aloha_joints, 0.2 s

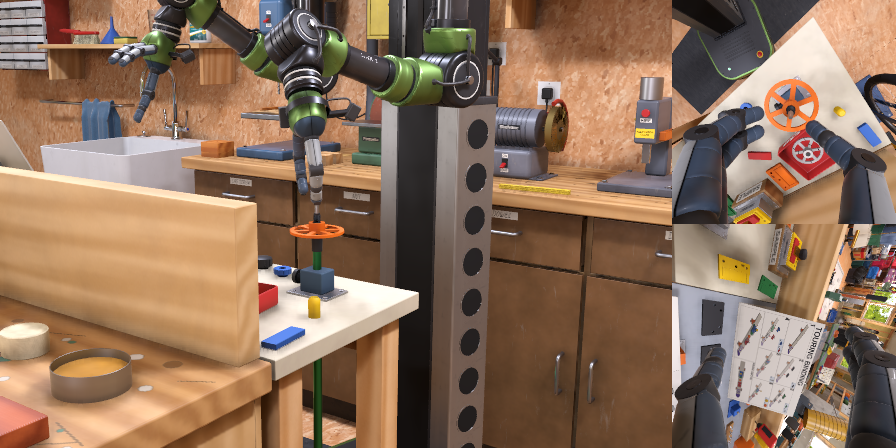R joints 13 -8 134 1 -110 -47, 498 -232 308, 71 34 -61, 44 47 77, 126, tips 0 -75 146, 12 74 147, -12 74 147. L joints 0 -7 115 -33 -93 -125, 425 284 169, -12 -4 -99, 45 89 -9, 45, tips 0 33 145, 12 -30 146, -12 -29 146. Torso joints 843. Base. Camera 1148 1292 380, -59 -78 -21, -80 61 0
[0.001, -0.123, 2.010, -0.578, -1.622, -2.188, 0.36, 0.000, 0.033, 0.145, 0.012, -0.030, 0.146, -0.012, -0.029, 0.146, 0.219, -0.141, 2.334, 0.022, -1.912, -0.820, 1.00, 0.000, -0.075, 0.146, 0.012, 0.074, 0.147, -0.012, 0.074, 0.147, 0.843, 0.000, 0.000, 0.000]

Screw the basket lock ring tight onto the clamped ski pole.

[-0.141, -0.150, 2.034, -0.583, -1.639, -2.133, 0.39, 0.000, 0.033, 0.145, 0.012, -0.033, 0.146, -0.012, -0.033, 0.147, 0.219, -0.141, 2.334, 0.022, -1.912, -0.820, 1.00, 0.000, -0.075, 0.146, 0.012, 0.074, 0.147, -0.012, 0.074, 0.147, 0.843, 0.000, 0.000, 0.000]
